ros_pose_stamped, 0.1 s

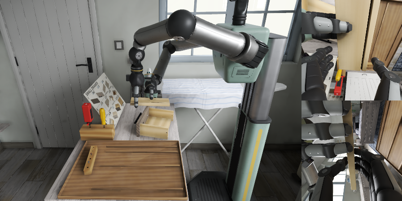R 495 122 267, -5 100 1, 6 1 -100, 8, tips 0 -15 144, 23 12 146, 0 11 146, -23 11 146. L 568 145 283, 4 0 -100, -2 100 0, 100, tips 0 61 145, 23 -56 147, 0 -57 147, -23 -56 147. Base. Camera 453 1106 725, 4 -91 -42, -100 -4 -2
right_pose: {position: {x: 0.4953, y: 0.1215, z: 0.2672}, orientation: {x: -0.704, y: -0.040, z: -0.004, w: 0.709}}
right_gripper: {position: 0.0084}
right_thumb: {thumb_x: 0.0000, thumb_y: -0.0146, thumb_z: 0.1443}
right_index: {index_x: 0.0230, index_y: 0.0117, index_z: 0.1461}
right_middle: {middle_x: 0.0000, middle_y: 0.0115, middle_z: 0.1465}
right_ring: {ring_x: -0.0230, ring_y: 0.0114, ring_z: 0.1463}
left_pose: {position: {x: 0.5676, y: 0.1454, z: 0.2831}, orientation: {x: -0.010, y: 1.000, z: 0.001, w: 0.020}}
left_gripper: {position: 0.0998}
left_thumb: {thumb_x: 0.0000, thumb_y: 0.0609, thumb_z: 0.1450}
left_index: {index_x: 0.0230, index_y: -0.0564, index_z: 0.1469}
left_middle: {middle_x: 0.0000, middle_y: -0.0566, middle_z: 0.1467}
left_ring: {ring_x: -0.0230, ring_y: -0.0562, ring_z: 0.1469}
base: {forward: 0.0000, left: 0.0000, turn_left: 0.000}

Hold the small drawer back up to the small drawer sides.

right_pose: {position: {x: 0.4954, y: 0.1218, z: 0.2675}, orientation: {x: -0.703, y: -0.040, z: -0.004, w: 0.710}}
right_gripper: {position: 0.0000}
right_thumb: {thumb_x: 0.0000, thumb_y: 0.0187, thumb_z: 0.1230}
right_index: {index_x: 0.0230, index_y: -0.0062, index_z: 0.1375}
right_middle: {middle_x: 0.0000, middle_y: -0.0074, middle_z: 0.1376}
right_ring: {ring_x: -0.0230, ring_y: -0.0065, ring_z: 0.1376}
left_pose: {position: {x: 0.5676, y: 0.1452, z: 0.2846}, orientation: {x: -0.010, y: 1.000, z: 0.001, w: 0.020}}
left_gripper: {position: 0.0987}
left_thumb: {thumb_x: 0.0000, thumb_y: 0.0590, thumb_z: 0.1449}
left_index: {index_x: 0.0230, index_y: -0.0572, index_z: 0.1468}
left_middle: {middle_x: 0.0000, middle_y: -0.0575, middle_z: 0.1466}
left_ring: {ring_x: -0.0230, ring_y: -0.0570, ring_z: 0.1468}
base: {forward: 0.0000, left: 0.0001, turn_left: 0.000}
